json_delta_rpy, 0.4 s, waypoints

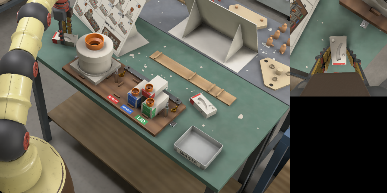R 601 608 18, 0 0 -100, -79 -62 0, 55. Camera -153 -745 1316, 46 47 -75, 76 -65 6

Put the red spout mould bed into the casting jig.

{"arm": {"position": {"x": 3.5, "y": -19.9, "z": 65.9}, "rotation": {"roll": -0.1, "pitch": 0.0, "yaw": 5.5}, "grip": 0.34}}
